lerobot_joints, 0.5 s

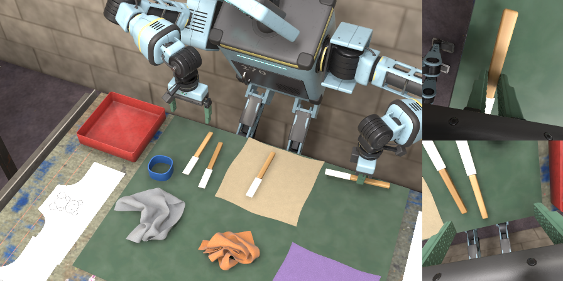R joints -20 147 71 111 121 -82 71, 437 -126 1001, -1 0 -100, 0 -100 0, 110. L joints 130 86 -89 125 -84 98 -43, 382 411 903, -2 0 -100, 99 14 -2, 15. Torso joints 330. Base. Camera 1398 460 2158, -58 -31 -75, -44 90 -3
{"right_j1.pos": -20.1, "right_j2.pos": 147.1, "right_j3.pos": 71.2, "right_j4.pos": 111.5, "right_j5.pos": 120.8, "right_j6.pos": -82.4, "right_j7.pos": 71.3, "right_grip.pos": 100, "left_j1.pos": 130.0, "left_j2.pos": 85.7, "left_j3.pos": -88.7, "left_j4.pos": 124.7, "left_j5.pos": -83.7, "left_j6.pos": 97.7, "left_j7.pos": -42.7, "left_grip.pos": 14, "t1.pos": 330.0, "forward.pos": 0.0, "left.pos": 0.0, "turn_left.pos": 0.0}

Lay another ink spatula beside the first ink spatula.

{"right_j1.pos": -20.1, "right_j2.pos": 147.1, "right_j3.pos": 71.2, "right_j4.pos": 111.5, "right_j5.pos": 120.7, "right_j6.pos": -82.3, "right_j7.pos": 71.3, "right_grip.pos": 100, "left_j1.pos": 137.4, "left_j2.pos": 76.9, "left_j3.pos": -95.7, "left_j4.pos": 126.0, "left_j5.pos": -81.1, "left_j6.pos": 95.8, "left_j7.pos": -14.9, "left_grip.pos": 9, "t1.pos": 330.2, "forward.pos": 0.0, "left.pos": 0.0, "turn_left.pos": 0.0}
